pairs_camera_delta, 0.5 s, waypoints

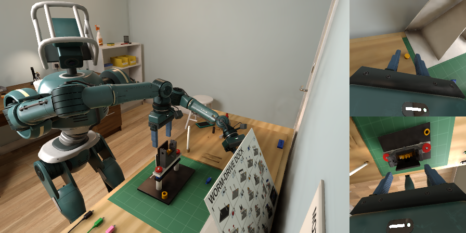R -50 88 844, -2 91 42, -50 35 -79, 84. L 315 199 934, 38 81 -44, -88 18 -44, 38. Base. Camera 637, 3 -91 -42

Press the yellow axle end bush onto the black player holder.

R: rotation rx=+0.2 ry=-0.1 rz=+0.3 | L: position x=+5 y=+36 z=-3 | base forward=+0 left=+0 turn_left=+0.0
